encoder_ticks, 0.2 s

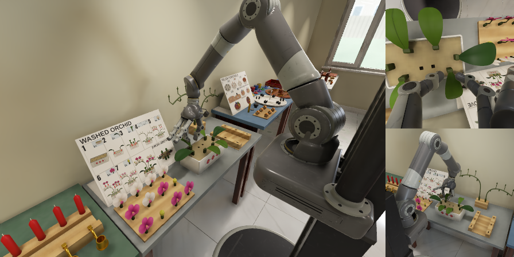R joints 11 36 6 106 -6 57 -109, 549 -5 142, -15 19 -97, 16 97 16, 25, tips 0 -25 175, 30 126 156, 0 23 178, -30 122 160. Torso joints 752. Base. Camera 24 621 642, 56 -67 -48, -76 -65 3
2169,2460,2111,3251,1977,2693,807,25,0,-25,175,30,126,156,0,23,178,-30,122,160,752,0,0,2048

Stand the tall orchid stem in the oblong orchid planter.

2157,2426,2072,3271,2020,2678,939,25,0,-25,175,30,125,156,0,23,178,-30,126,156,752,0,0,2048
